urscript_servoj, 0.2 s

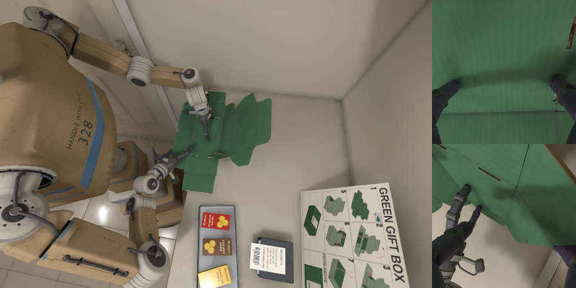R joints 45 36 -118 116 40 -35 -85, 316 -37 890, 57 66 -49, -80 33 -50, 77, tips 0 -45 146, 0 49 147. L joints 46 -10 -25 49 -66 -79 -21, 462 50 858, 14 -6 -99, 38 93 0, 106, tips 0 61 146, 0 -61 147. Torso joints 579. Base. Camera 403 -403 1670, 7 41 -91, 97 -25 -4
servoj([0.7796, 0.6202, -2.0645, 2.0310, 0.6895, -0.6064, -1.4920]) # right
rq_move(100) # right
set_thumb([0.000, -0.045, 0.146]) # right
set_index([0.000, 0.049, 0.147]) # right
servoj([0.8075, -0.1810, -0.4283, 0.8525, -1.1497, -1.3727, -0.3600]) # left
rq_move(41) # left
set_thumb([0.000, 0.061, 0.146]) # left
set_index([0.000, -0.061, 0.147]) # left
set_torso([0.579])
set_base([0.000, 0.000, 0.0000])

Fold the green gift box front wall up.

servoj([0.9484, 0.6817, -2.0424, 2.0749, 0.4597, -0.6042, -1.1988]) # right
rq_move(124) # right
set_index([0.000, 0.043, 0.147]) # right
servoj([0.7936, -0.1729, -0.4855, 0.8417, -1.1047, -1.3526, -0.3801]) # left
rq_move(71) # left
set_thumb([0.000, 0.053, 0.148]) # left
set_index([0.000, -0.053, 0.149]) # left
set_base([0.000, 0.000, 0.0004])
